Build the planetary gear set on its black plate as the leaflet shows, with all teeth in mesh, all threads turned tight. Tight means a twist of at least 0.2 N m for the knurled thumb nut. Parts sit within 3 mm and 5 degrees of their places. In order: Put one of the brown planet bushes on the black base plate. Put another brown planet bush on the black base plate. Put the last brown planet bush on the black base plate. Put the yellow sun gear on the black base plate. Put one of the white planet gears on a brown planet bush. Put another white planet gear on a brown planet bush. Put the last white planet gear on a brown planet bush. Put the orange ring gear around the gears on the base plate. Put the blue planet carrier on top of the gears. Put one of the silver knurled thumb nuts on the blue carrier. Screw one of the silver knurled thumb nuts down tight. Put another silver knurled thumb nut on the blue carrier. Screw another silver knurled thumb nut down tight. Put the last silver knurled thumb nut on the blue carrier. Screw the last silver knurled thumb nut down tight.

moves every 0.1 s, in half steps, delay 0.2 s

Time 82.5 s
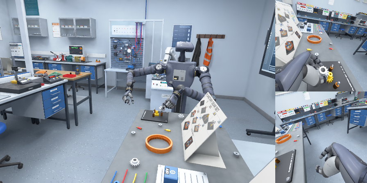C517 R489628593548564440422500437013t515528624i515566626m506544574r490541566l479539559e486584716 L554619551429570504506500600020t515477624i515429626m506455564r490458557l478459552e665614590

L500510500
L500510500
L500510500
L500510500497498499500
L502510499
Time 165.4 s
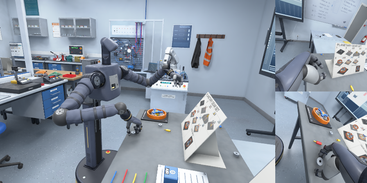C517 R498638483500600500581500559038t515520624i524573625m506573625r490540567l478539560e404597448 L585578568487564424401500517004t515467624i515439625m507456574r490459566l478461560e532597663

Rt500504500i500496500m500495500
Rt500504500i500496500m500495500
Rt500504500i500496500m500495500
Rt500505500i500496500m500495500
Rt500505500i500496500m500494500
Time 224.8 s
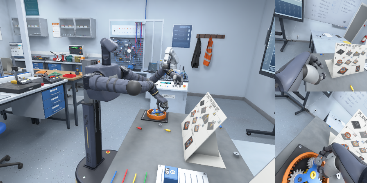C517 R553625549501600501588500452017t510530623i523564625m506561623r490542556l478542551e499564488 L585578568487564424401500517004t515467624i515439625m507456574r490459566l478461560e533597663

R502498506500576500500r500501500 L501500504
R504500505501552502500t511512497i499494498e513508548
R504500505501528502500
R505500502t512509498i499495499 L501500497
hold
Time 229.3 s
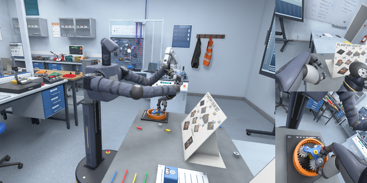C517 R553625550500600501438499578030t515524624i524569626m506569626r490540566l479539559e502573498 L585578568487564424401500517004t515467624i515439625m507456574r490459566l478461560e533597663

hold
hold
R500502500500504500500t500503500i500495500m500496500
R500502500500512500500t500505500i500494500m500494500
R499500498500526500500
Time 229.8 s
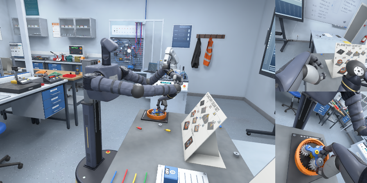C517 R553625550500600501435500576028t515525624i524568626m506568626r490540566l479539559e503573499 L585578568487564424401500517004t515467624i515439625m507456574r490459566l478461560e533597664

R499500498500542500500t500502500m500499499
R501500497500568500500t500504499i499496499m500497498e468500424
R501500497501588497500t501509497i499495498m499494497r500500497l500500497
R501500497501596497500t501511497i499493498m499492497e455486412
R501498497502598499500r500500497
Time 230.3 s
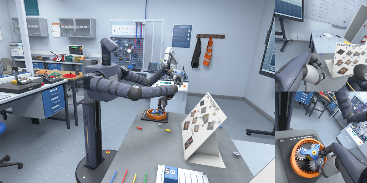C517 R553625550500600499481501598021t514529624i524563626m506566625r490540565l479539559e497573484 L585578569487564424401500517004t515467624i515439625m507456574r490459566l478461560e532597664

R503498497502588499500t502509498m500492497r500500497l501501498e471448449
R505498496501576497500m500490497l501501498
R507498495501572497500t504509498r500500497l501501498e486432484
R504498494502568499500i498494498m500491497r500501497l500500498e493432498
R502500493502564499500e497456503
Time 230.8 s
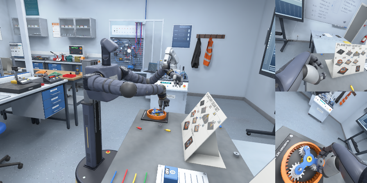C517 R553625551500600500556500583019t514530624i525562626m507566625r490540560l479540555e490560472 L585578569487564424401500517004t515467624i515439625m507456574r490459566l478461560e533597663

R502500493499564498500i498495498r500501497l500500498e500502500
R502500495499574498500e503548497
R504500492499586498500e512556510
R503498490499594498500r500501499l500501499
R505498490498600501500
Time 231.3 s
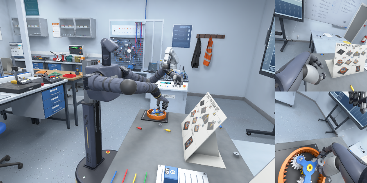C517 R553625552500600501595500530019t515530624i524562625m507567626r490541557l479541552e491562473 L585578569487564424401500517004t515467624i515439625m507456574r490459566l478461560e533597663

R503500490498602501500t501508498m499489496r499501499l500501499
R501500491497600499500m499491497r499501499
R501498496497600499500t502509497m499495498e536514583
R499500498498598501500t504511497
R501500502500582500500t505513497i499493498m499500500e524512572
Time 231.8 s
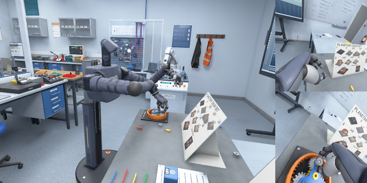C517 R553625550500600501580501441020t513528624i524563625m506561624r490543556l478542551e500566491 L585578568487564424401500517004t515467624i515439625m507456574r490459566l478461560e533597663

R501500502499560498500t507513497
R503500501498534501500 L500500500
L500498500
R502498499500502500500
L501500497
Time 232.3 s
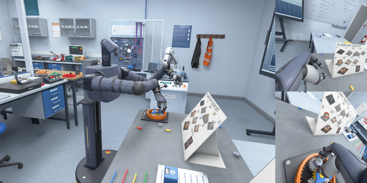C517 R553625550500600500544500410019t512529624i524563625m505562624r490543556l478542551e504569503 L585578569487564424401500517004t515467624i515439625m507456574r490459566l478461560e533598663

Rt507510498m501499500
R502500499500496500500t503504499i499497499
R502500499500490500500t500499500i500501500m500501500
R502500499500476500500t500498500i500502500m499502500
R502500499500460500500t500497500i500503500m499504500
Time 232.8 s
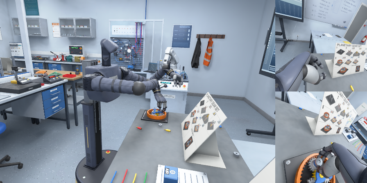C517 R553625550500600500547500412021t512527624i524564625m506562624r490543556l478542551e504569502 L585578568487564424401500517004t515467624i515439625m507456574r490459566l478461560e533598663

R502500499500438500500i500503500m500504500
R500500500500416500500t500498500e477482430
R497500499500406500500t501500500i500503500m500502500r500499501l500499501
R497500499500402500500t501500500i500502500e463486422
R498500501500402500500t502500500m500501500r500499502l500500503
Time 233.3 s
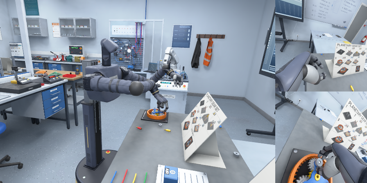C517 R553625550500600500591500458028t512524624i524568625m505567624r490542556l478542551e499565487 L585578568487564424401500517004t515467624i515439625m507456574r490459566l478461560e533597663

R498500501500402500500m501501500r500499506l501499503
R497500499503408501500m501502501r500499505l501497504e464496449
R499500498503418501500l501498504e475482466
R502498499502424499500r500500502l501499503
R502498499502426499500t501500500r500500502
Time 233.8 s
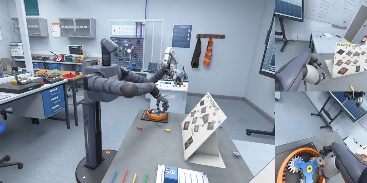C517 R553625550500600500590500543030t514524624i524569625m506569625r490540562l478539556e490563472 L585578568487564424401500517004t515467624i515439625m507456574r490459566l478461560e533598663

R500500500500430500500r500500502l500500502
R502500499500430500500r500500502
R500500500501426502500r500500502e512536517
R500500500500424500500
R501500502500416500500
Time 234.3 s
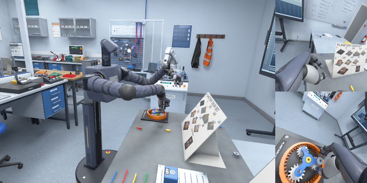C517 R553625550500600500542500591030t515524624i524569625m506569625r490540565l478539559e490568472 L585578568487564424401500517004t515467624i515439625m507456574r490459566l478461560e533597663

R500502500500406500500
R500500500500402500500e547512583
R501500502498404501500
R501498502497420499500
R500498500497442499500
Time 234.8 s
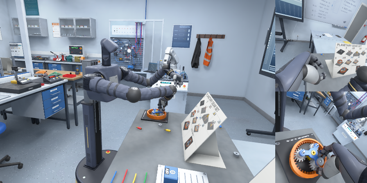C517 R553625550500600501457499590030t515524624i524569625m506569625r490540566l478539559e500575490 L585578568487564424401500517004t515467624i515439625m507456574r490459566l478461560e533598663

R499498498498468501500
L497500499
hold
hold
R500500500499506498500t500502501i499496500m500496500
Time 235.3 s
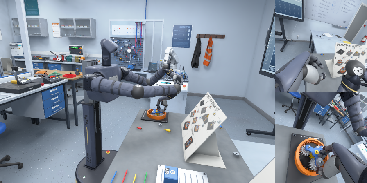C517 R553625550500600501434499575030t515524624i524569625m506569625r490540566l478539559e503574500 L585578568487564424401500517004t515467624i515439625m507456574r490459566l478461560e533598663

R500502500499512498500t500504501i499495500m500495500
R499502498500526500500t500504500i500495500m500495500e494498470
R499500498500542500500t500502499i500499499m500499499
R499500498500566500500t501505498i500498499m500498498r500500499
R501500497502588499500t501510498i499496499m500495498r500500497l501501498e462498412
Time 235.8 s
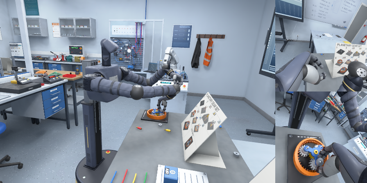C517 R553625550500600500450500587023t515528624i524565625m506566626r490540566l478539559e501574493 L585578569487564424401500517004t515467624i515439625m507456574r490459566l478461560e533598663

R501500497502598499500t501511497i499495499m500493498l501501497
R499498498502598499500r500500497
R500498500501588497500i499493498m499492497r500500497l501501498e468450446
R502498499501578497500t503509498l501501498
R501498497502572499500t504509498r500500497l500500498e486430484
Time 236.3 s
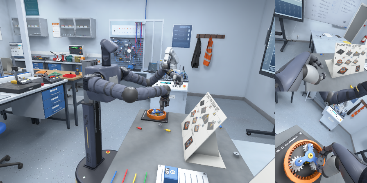C517 R553625550500600499533501595020t513531623i524565625m506566625r490540562l479540556e491568473 L585578568487564424401500517004t515467624i515439625m507456574r490459566l478461560e533598663

R501498497502568499500t506509498m500493498l500500498
R497500499502564499500i498493498m500495499r500501497l500500498e496466499
R496500501500566500500e502518499
R498500501500578500500r500501498l500501498e507560502
R501500497499588498500e517558517
